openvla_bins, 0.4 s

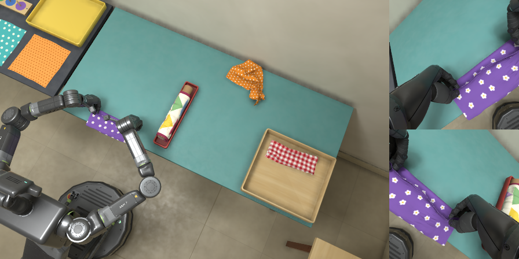R -339 -1 1659, -20 54 82, 27 -77 58, 0, tips 15 40 125, 21 54 126, 4 53 125, -13 54 122, -28 55 109. L -528 -95 1685, -11 58 81, -51 67 -54, 0, tips 15 -40 124, 21 -54 125, 4 -54 125, -13 -54 121, -29 -56 110. Base. Camera 1626, 1 -28 -96

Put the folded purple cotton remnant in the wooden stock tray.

131 121 130 147 136 124 41 128 123 128 127 133 128 128 133 128 128 134 128 128 133 128 131 123 130 146 137 127 46 128 133 128 128 122 128 128 123 128 128 122 128 128 124 128 128 128 128
